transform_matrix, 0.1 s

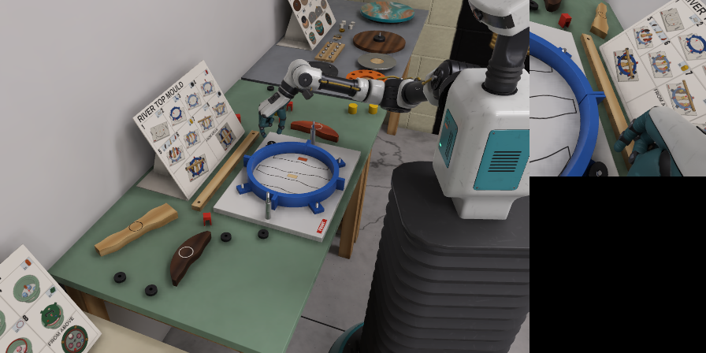R 481 -460 92, 0 0 -100, 92 40 0, 22, tips 15 21 124, 15 73 125, 6 44 74, -10 40 66, -22 39 60. Base. Camera 442 907 970, 4 -79 -61, -100 -4 -1
matrix: -0.396 0.918 -0.001 0.481 0.918 0.396 0.001 -0.460 0.001 -0.001 -1.000 0.092; gripper: 0.022; thumb: 0.015 0.021 0.124; index: 0.015 0.073 0.125; middle: 0.006 0.044 0.074; ring: -0.010 0.040 0.066; little: -0.022 0.039 0.060
base: 0.000 0.000 0.000

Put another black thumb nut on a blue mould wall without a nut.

matrix: -0.392 0.920 -0.001 0.482 0.920 0.392 0.001 -0.461 0.002 -0.001 -1.000 0.108; gripper: 0.026; thumb: 0.015 0.018 0.124; index: 0.015 0.076 0.125; middle: 0.006 0.044 0.075
